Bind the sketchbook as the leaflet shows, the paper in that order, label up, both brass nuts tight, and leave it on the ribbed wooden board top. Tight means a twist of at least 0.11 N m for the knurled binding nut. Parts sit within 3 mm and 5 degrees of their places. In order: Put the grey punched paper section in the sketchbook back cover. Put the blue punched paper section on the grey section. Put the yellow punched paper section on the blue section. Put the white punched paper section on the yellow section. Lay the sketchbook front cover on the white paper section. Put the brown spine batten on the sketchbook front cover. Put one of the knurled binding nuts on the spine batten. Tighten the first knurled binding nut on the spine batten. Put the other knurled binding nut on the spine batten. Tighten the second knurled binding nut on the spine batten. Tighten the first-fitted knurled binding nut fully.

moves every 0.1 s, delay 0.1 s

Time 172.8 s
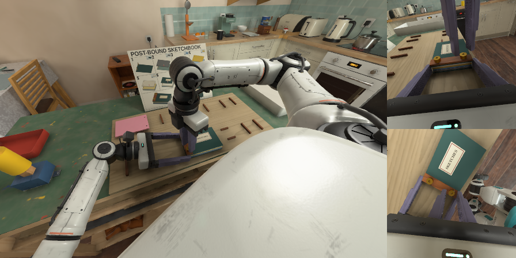C546 R497597321500600500567501426029e568539343 L493607328589531533535501406110e433590231 E455546

R496500511500470499500 L500501500499500500500
R495500514500462499500
R494500515500458500500
R495500516500457501500
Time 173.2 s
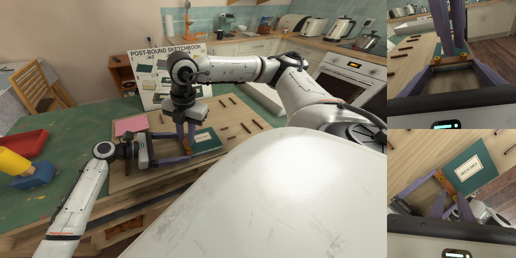C546 R495597326501600500594499466029e567539344 L493607328589531533535501406110e433590231 E455546

R495500516500457500500
R495501515500458500500
R494501514500460500500e498497501
R495501513500464501500
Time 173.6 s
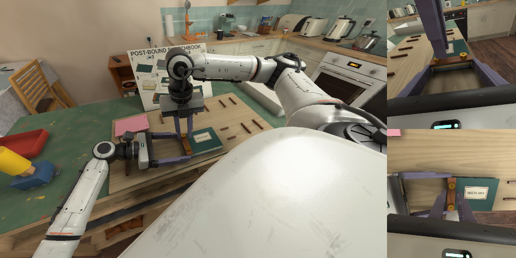C546 R493597333501600499596500529029e566540344 L493607328589531533535501406110e433590231 E455546

R497503510500474501500
R498507506501484500500
R499510503501493500500
R500512500500498500500
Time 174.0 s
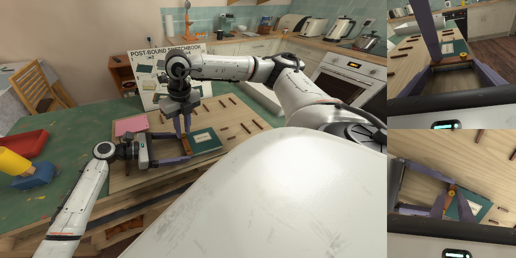C546 R491599336500600500580500560029e565540344 L493607328589531533535501406110e433590231 E455546

R500508500
R500503500500500500471
R500500500
hold
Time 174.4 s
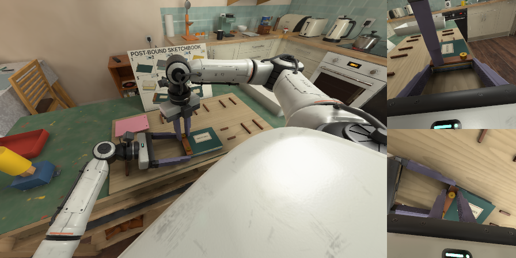C546 R491602336500600500579500561025e565541344 L493607328589531533535501406110e433590231 E455546

hold
hold
hold
R499500500500514500500
R499500500500528500500
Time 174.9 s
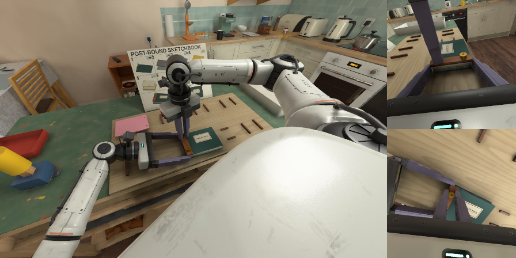C546 R491602336500600500581500559017e565541344 L493607328589531533535501406110e433590231 E455546

R499500500500536500500
R500501500500540500500
R500501500500541500500
R500501500500540500500
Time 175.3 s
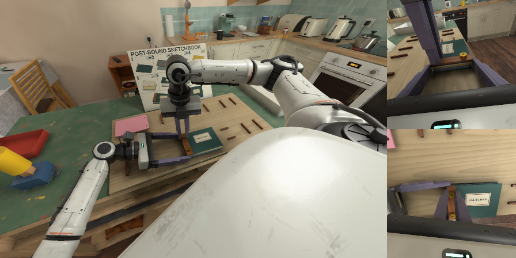C546 R491602336500600500600500507017e565541344 L493607328589531533535501406110e433590231 E455546

R500501500500537500500
R500501500500534500500
R500501500500529500500e500497500
R500501500500523500500
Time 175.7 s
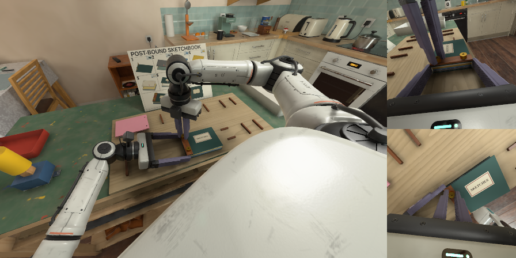C546 R491602336500600500589500454017e565542344 L493607328589531533535501406110e433590231 E455546

R500501500500515500500
R500501500500508500500
hold
R500501500500501500500
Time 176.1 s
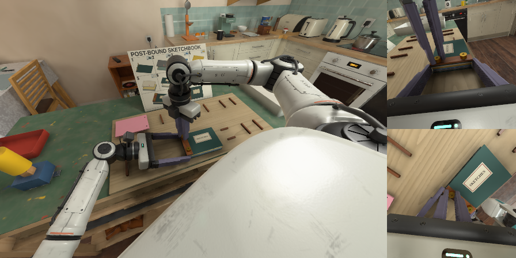C546 R491602336500600500578500438017e566541344 L493607328589531533535501406110e433590231 E455546

hold
hold
R500501500500509500500
R500501500500519500500
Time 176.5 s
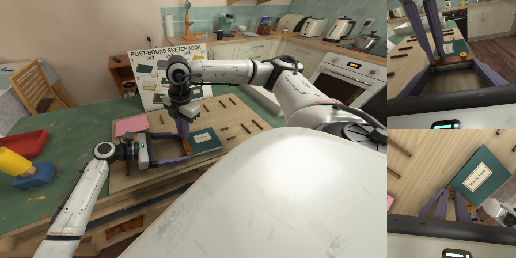C546 R491602336500600500577500436017e566541344 L493607328589531533535501406110e433590231 E455546

R500501500500520500500
R500501500500518500500
R500501500500512500500
R500501500500505500500
